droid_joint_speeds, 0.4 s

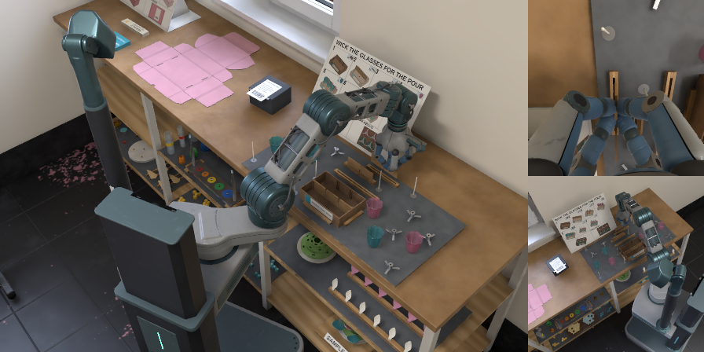R joints 53 -25 39 75 0 66 -140, 579 -351 86, 0 0 -100, -38 93 0, 3, tips 0 -11 156, 11 0 156, 0 11 156, -11 0 157. Torso joints 541. Base. Camera -783 -666 1385, 62 35 -70, 46 -89 -4

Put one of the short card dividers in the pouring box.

[0.05, -0.07, -0.74, 0.63, -0.01, 0.13, 1.07, 1.00, 0.000, 0.000, 0.000, 0.000, 0.000, 0.000, 0.000, 0.000, 0.000, 0.000, 0.000, 0.000, -0.001, 0.000, 0.000, 0.000]
